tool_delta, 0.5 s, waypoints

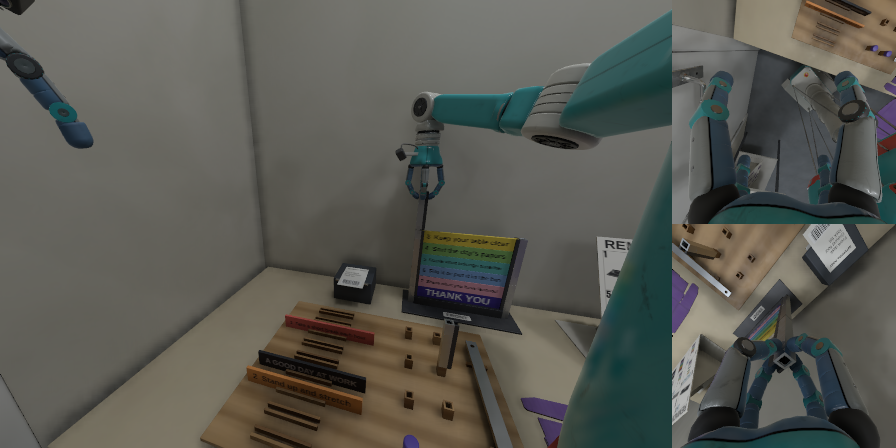R 235 114 629, 1 100 -3, 30 2 95, 11, tips 0 -12 122, 13 0 122, 0 12 122, -17 0 122. L -250 -13 141, 0 100 0, 70 0 72, 126, tips 0 73 123, 73 0 123, 0 -73 123, -73 0 123. Base. Head -46 17. Camera 453, 0 30 95, 100 0 0

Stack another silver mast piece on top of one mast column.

R500500506500500500489t500506497i492500496m502491496r508500497 L499501499500500500500 B500500500
